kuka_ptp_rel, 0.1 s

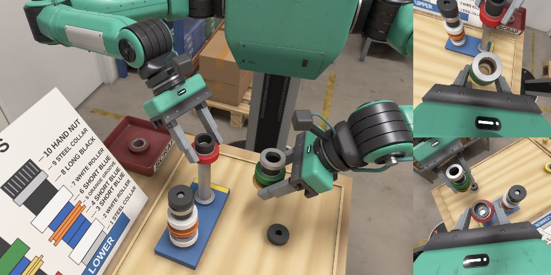R joints 91 48 -79 113 -88 59 4, 592 -92 181, 32 59 -74, 88 -47 1, 53. L joints 85 38 -78 99 110 -63 147, 594 31 132, -2 -67 -74, -100 1 1, 57. Torso joints 554. Camera 1002 25 613, -70 -19 -69, -26 96 0

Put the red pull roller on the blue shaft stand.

R: PTP_REL {A1 -0.64, A2 0.15, A3 -0.28, A4 0.29, A5 -0.69, A6 -0.55, A7 0.06}
R: GRIP(41.6)
L: GRIP(45.7)
